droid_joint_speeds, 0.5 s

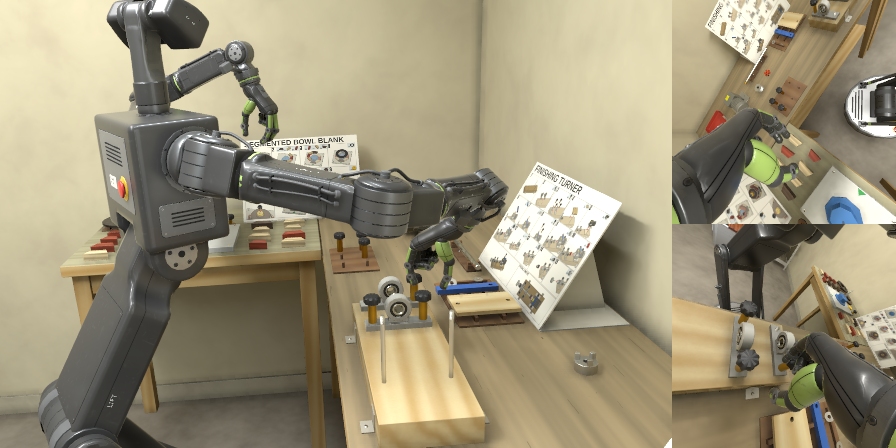R joints 72 61 -78 75 118 -95 -107, 425 -356 935, -1 0 -100, -50 86 0, 28, tips 15 18 124, 15 78 125, 6 43 74, -10 41 65, -21 39 59. L joints 117 68 -88 108 111 -95 -7, 380 298 1173, -21 28 -94, -58 74 34, 40, tips 15 -19 124, 23 -75 126, 6 -74 125, -10 -41 66, -21 -39 60. Torso joints 454. Base. Camera -330 -1181 1407, 52 80 -29, 83 -56 -5

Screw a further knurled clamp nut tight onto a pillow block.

[-0.03, 0.07, 0.01, 0.17, 0.01, 0.07, 0.09, 0.75, 0.000, 0.000, 0.000, 0.000, -0.003, 0.001, 0.000, 0.000, 0.000, 0.000, 0.000, 0.000, 0.000, 0.000, 0.000, 0.00, 0.01, 0.00, 0.01, 0.00, 0.00, 0.00, 0.58, 0.000, 0.000, 0.000, 0.000, 0.000, 0.000, 0.000, 0.000, 0.000, 0.000, 0.000, 0.000, 0.000, 0.000, 0.000, 0.000, 0.000, 0.000, 0.000]
